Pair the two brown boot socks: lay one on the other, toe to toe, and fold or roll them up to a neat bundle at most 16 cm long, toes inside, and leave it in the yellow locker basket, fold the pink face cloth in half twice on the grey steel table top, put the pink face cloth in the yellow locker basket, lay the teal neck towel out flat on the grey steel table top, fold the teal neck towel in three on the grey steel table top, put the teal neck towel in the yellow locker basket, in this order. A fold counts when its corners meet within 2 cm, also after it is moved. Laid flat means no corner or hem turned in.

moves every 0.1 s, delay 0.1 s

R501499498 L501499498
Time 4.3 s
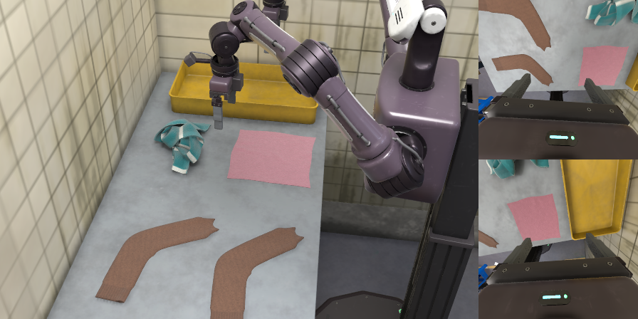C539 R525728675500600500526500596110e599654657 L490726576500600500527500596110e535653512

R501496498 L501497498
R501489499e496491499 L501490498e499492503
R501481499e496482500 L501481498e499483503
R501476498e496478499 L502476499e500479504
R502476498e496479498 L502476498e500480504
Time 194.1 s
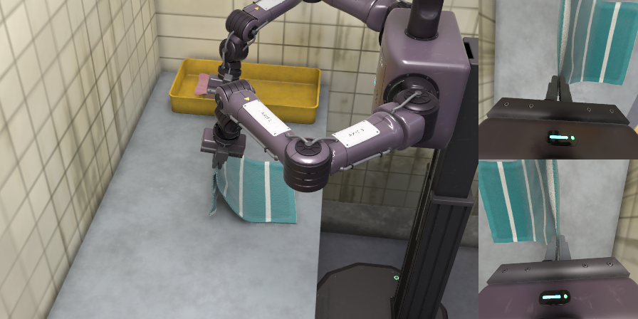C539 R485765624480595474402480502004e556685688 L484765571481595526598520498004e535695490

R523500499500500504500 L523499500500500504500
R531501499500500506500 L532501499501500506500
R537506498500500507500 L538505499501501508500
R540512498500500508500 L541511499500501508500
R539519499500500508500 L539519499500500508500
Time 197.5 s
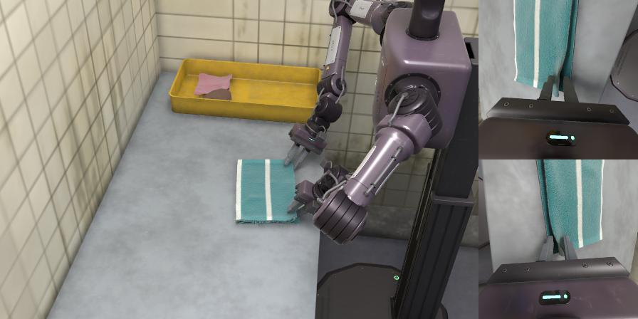C539 R539808622447581476416446502020e587714709 L538808569448581528584555498020e552721477

R508488503500499499500 L508487496499499499500e512500491
R509485504501497499504 L510484496499498498504e516500488
R505486502502495498500 L507487499500498497500e517501488
R502490501503494496500 L502490499499497496500
R500493501503494496500 L501492501499497495500
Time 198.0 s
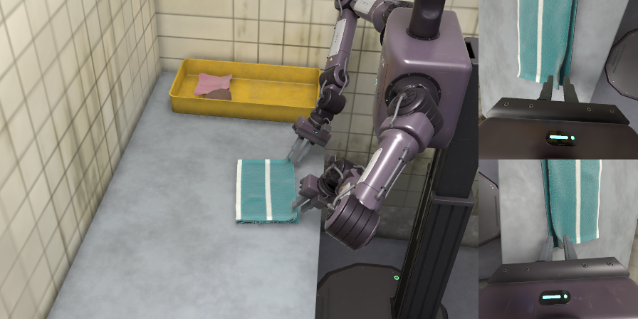C539 R542802623450583474415448497020e592710711 L542801568450583526585552500020e558721472

R499493501503494496500 L500492501499497495500
R500493501503494496505 L500494498498497495505
R500495500503495497500 L499496499498498496500
R498498499503495497500 L497498499498498496500e506527512
R497498499503495497500 L495498497498497496500
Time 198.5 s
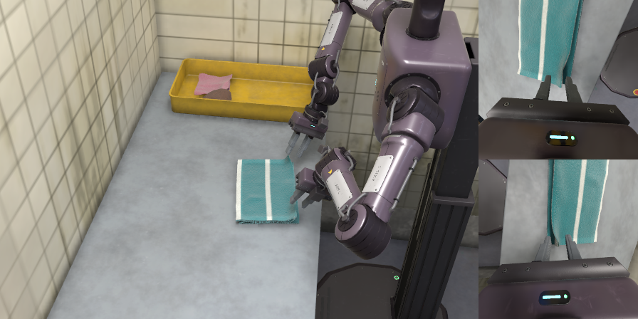C539 R541798624459588474412455485029e588706711 L541798568456587521590544503029e564727472

R497498500503495497500 L495498498499496496500
R497498500503495497500 L495498499499497496500
R498498499503495496500 L496497502499498496500
R498498499503495496500 L498496507500498495500e468494520
R497497500502495497500 L498497504499498495500e451469516
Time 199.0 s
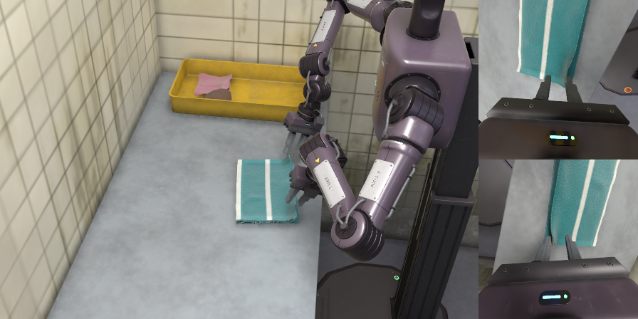C539 R539797623468592476411462473029e580704708 L538796569463591518593536508029e558736483

R496497499504492496505 L492498495496495494505e450458516
R491495498508484491500 L485496495495491488500e456459523
R485493497511478486510 L480492500495487482510e461461527
R483492497513476485500 L479490503495485481500e468465527
R485493496512476488514 L481491504496483483510e476469523
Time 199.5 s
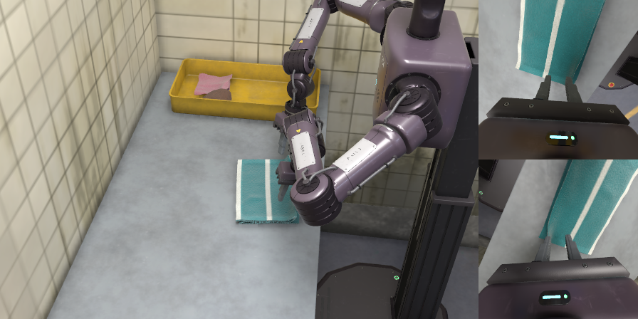C539 R535795623487597481416479449029e568700700 L531794569479597507596520519033e539718492

R488495496509477492500 L487494503498479487500e484475518
R491497497506478495504 L491496502499475491504e489479514
R492500498504479499500 L495500502500472495500e492481510
R492502499502480501503 L496502502500470499503e493479509
R491502499501481502500 L496503501500468500500e494479509
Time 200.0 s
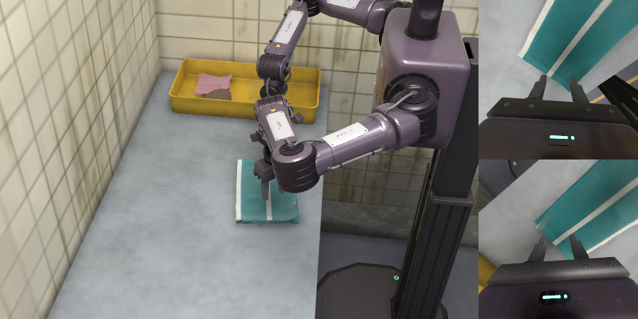C539 R527794621506600496445500416047e553695685 L523792570500600500582500558047e530704501

R491502499500481503504 L496504501500467500504e496485506
R493502498500480503500 L496504501500468500500e498496504
R493502498501481502503 L497503501500469500503e499503503
R493502498501483502500 L498503501501470501500
R493501498500485502500 L497503501501473501500
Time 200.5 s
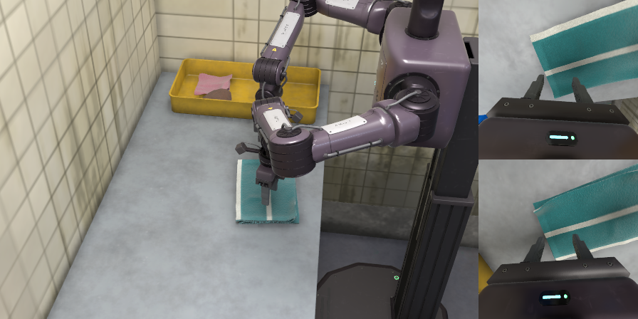C539 R522795621503600499480500402057e550692680 L521794571500600499534501594057e528699504

R495501499500488502500 L498503500500480500500
R498501500500491501500 L499501500500487500500
L501500500500493500500
hold
R501499500
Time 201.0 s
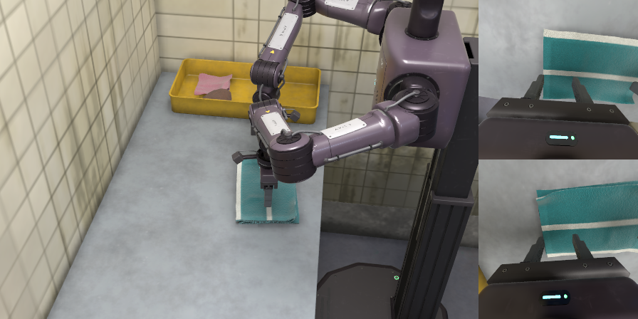C539 R520796620501600500500500400057e549692678 L520795571500600500500500600057e529702503

hold
R502500500500500500497 L502500500500501500497
R506503501 L506502500500501500497
R513506502 L512506499500502500500
R521511504500500501488 L521511498500504500500
R527515505500500501481 L528515497500504500500e501506499
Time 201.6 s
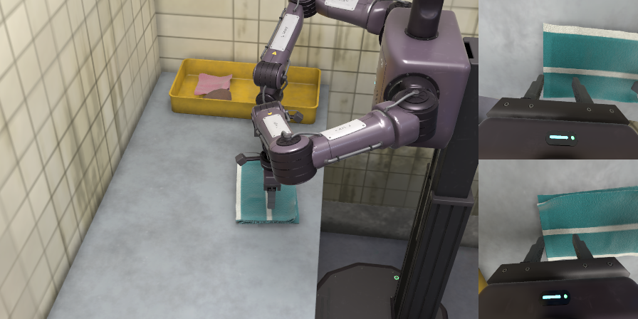C539 R523798621501600500500500400056e550693679 L523798571500600500502500600056e529703503

R530518506 L531518497500504500484e501508500
R530519505 L529519498500504501482e502514501
R524517502 L524518499e503517500
R519514501 L518514499500501500500e504517499
R513509500 L513510500e504515499
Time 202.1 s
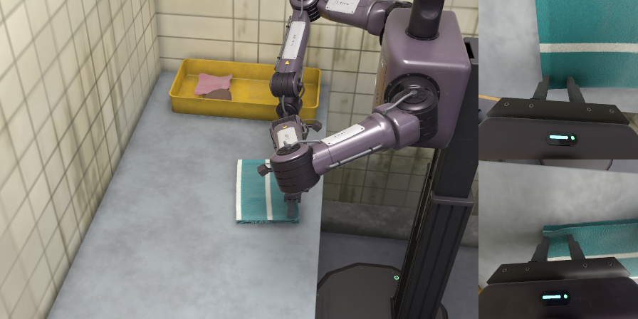C539 R538808623500600500500500400038e552698683 L538808570499600500509500600036e530709502

R509506500500500500497 L509506500
R504503500500500500496
R502501500500500499508
hold
hold
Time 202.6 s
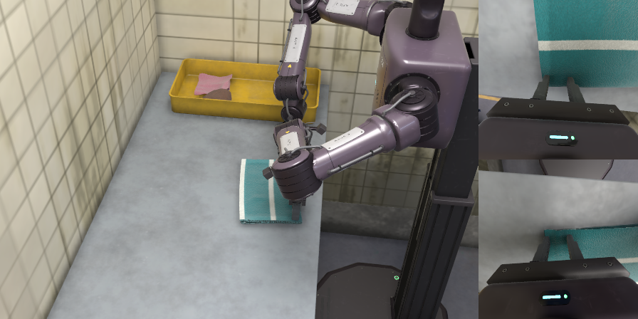C539 R540810623501600500500500400034e553700684 L540810570499600500509500600036e531713502

hold
hold
hold
R500496500 L500496500e502503498
R497490500500500500506 L497490500500500500506e503504496
R489484499 L489485501500499500500
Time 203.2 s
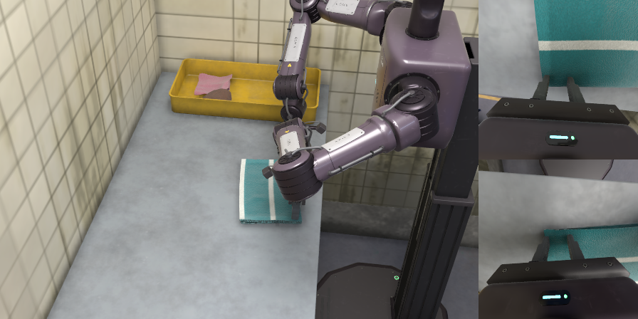C539 R540808623501600500500500400042e553699684 L540808570500600500509500600036e532714501

R480480498500500500510e496485495 L481480502500498500516
R471481496 L471480503500498500500e493479504
R466484495500500500506 L466483504500498500511e492478507
R469488496 L469488504500497500500e495487505
R477492497 L477492503e497494505
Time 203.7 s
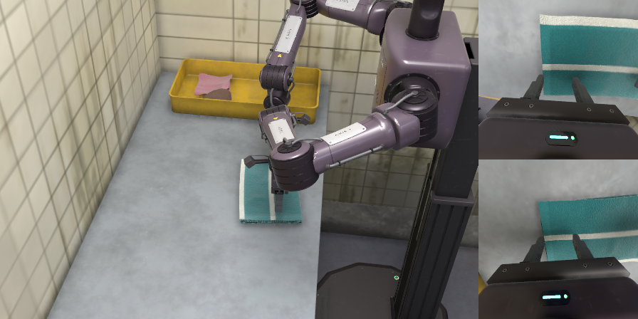C539 R526800621501600500500500400058e551694681 L526799571500600500505500600058e530707502

R489496498 L489496501e498497504
R498498499
hold
L501499500
hold
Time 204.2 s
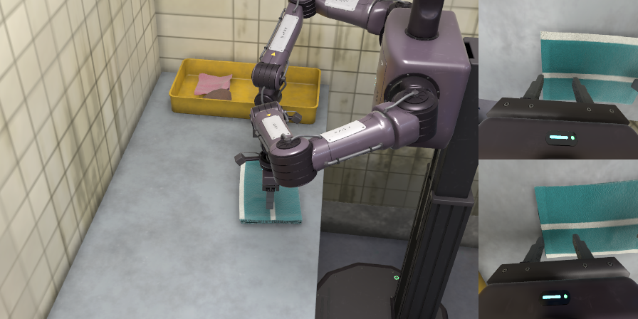C539 R521798621501600500500500400058e549693678 L521798572500600500504500600058e529705503

hold
R501500501
R501500501 L500500500
hold
hold
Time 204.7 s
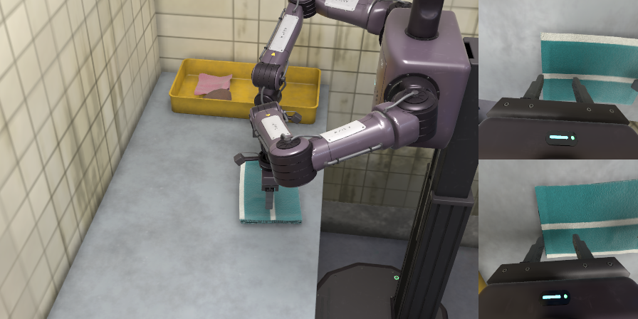C539 R521798621501600500500500400058e549693679 L521798572500600500504500600058e529705503

hold
R502504500 L502504500500499500500
R503509500 L502509500
R504516500500501500500 L502516500
R504522499 L502522500500499500500
R504522500500501501500 L502522500
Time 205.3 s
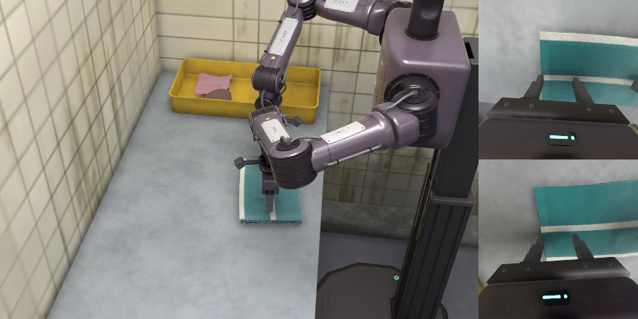C539 R522803621501600500499500400058e549695678 L521802572500600500503500600058e529707504

R504517500 L502517499
R503509500 L502509500
L502502500
R502501500
hold
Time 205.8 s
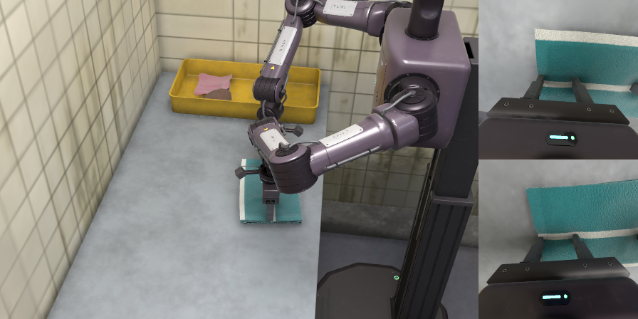C539 R523810621500600500498500400058e549700677 L522810572500600500502500600058e530711505

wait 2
L501501500
R502502500
L501502500
hold
R501502497500500499490 L501501502500499500490
R501502493500500499490 L501501507500499500490
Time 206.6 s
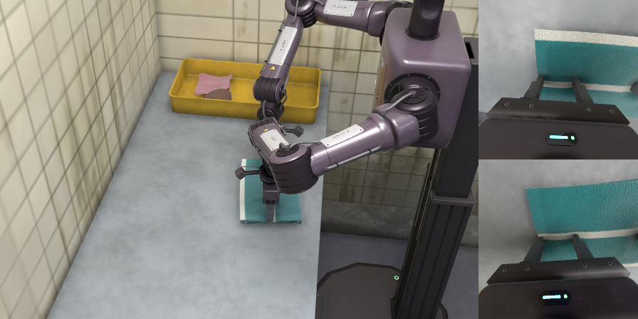C539 R523810621500600500498500400058e549700677 L522810572500600500502500600058e530711505

R502502489500500500490 L502502511500500500490
R502502488 L502502512
R501502491500500500490 L501502509500500500490
R501502495500500500490 L501501505500500500490
R502502499500500500490 L501502501500500500490
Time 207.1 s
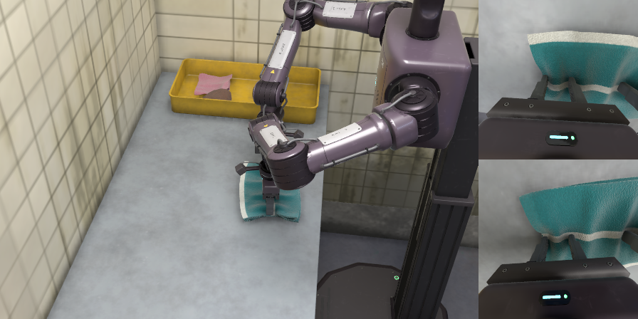C539 R523810616500600500498500400038e547701673 L522810577500600500502500600038e529713509

R502503500500500500490 L501502500500500500490
R502503500500500499490 L502502499500500500490
R502502500500500499490 L502502499500500500490
R502503500500500500490 L501502500500500500490
R502503501500500500490 L501502500500500500490
